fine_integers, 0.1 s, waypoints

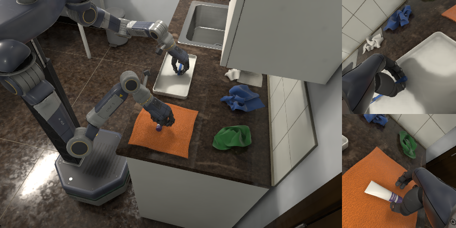R 509 -77 956, 0 0 -100, 100 -4 0, 42, tips 15 18 125, 23 76 126, 6 75 125, -10 41 65, -22 39 59. L 517 261 942, 0 0 -100, -100 -1 0, 9, tips 15 -34 124, 23 -58 125, 6 -57 125, -10 -42 57, -22 -42 51. Base. Camera 658 -655 1761, -11 61 -79, 97 23 3
50936,-7727,95600,-22650,-21755,70,4221,1473,1828,12477,2333,7556,12577,639,7541,12522,-968,4075,6545,-2151,3911,5935,51720,26130,94163,22280,-22082,-15,889,1520,-3386,12446,2325,-5802,12509,578,-5747,12524,-978,-4171,5667,-2178,-4161,5143,0,0,0

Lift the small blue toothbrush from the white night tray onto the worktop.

50984,-7690,96568,-22640,-21765,84,4161,1481,1818,12478,2425,7590,12576,636,7548,12518,-969,4078,6560,-2104,3937,5839,51737,26115,95267,22203,-22198,0,0,1639,-5237,11809,2264,-4992,12229,545,-4893,12142,-1061,-4240,5594,-2118,-4078,5213,32,7,1
